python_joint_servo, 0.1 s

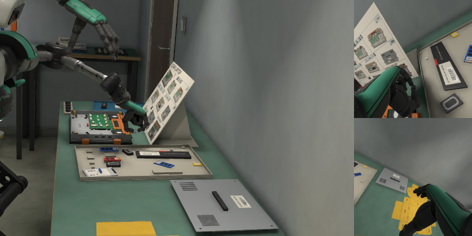R joints 8 136 41 107 121 -74 43, 438 -196 444, 0 0 -100, 100 0 0, 96, tips 15 -12 123, 21 106 124, 4 106 125, -13 107 122, -28 104 102. L joints 75 80 -77 121 43 -76 83, 491 360 58, 0 0 -100, -82 -57 0, 7, tips 18 -31 106, 18 -61 108, 7 -45 64, -10 -41 58, -22 -41 52. Torso joints 210. Base. Camera 729 -1482 658, -4 96 -27, 99 7 8
right.servo_j([0.132, 2.376, 0.717, 1.866, 2.120, -1.290, 0.749])
right.gripper.move(0.096)
right.move_thumb(0.015, -0.012, 0.123)
right.move_index(0.021, 0.106, 0.124)
right.move_middle(0.004, 0.106, 0.125)
right.move_ring(-0.013, 0.107, 0.122)
right.move_little(-0.028, 0.104, 0.102)
left.servo_j([1.306, 1.397, -1.339, 2.113, 0.759, -1.319, 1.444])
left.gripper.move(0.007)
left.move_thumb(0.018, -0.031, 0.106)
left.move_index(0.018, -0.061, 0.108)
left.move_middle(0.007, -0.045, 0.064)
left.move_ring(-0.010, -0.041, 0.058)
left.move_little(-0.022, -0.041, 0.052)
torso.move(0.210)
base.move(0.000, 0.000, 0.000)

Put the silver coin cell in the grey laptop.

left.servo_j([1.271, 1.496, -1.325, 2.203, 0.776, -1.515, 1.748])
left.gripper.move(0.000)
left.move_thumb(0.018, -0.034, 0.105)
left.move_index(0.019, -0.057, 0.106)
left.move_little(-0.021, -0.041, 0.053)
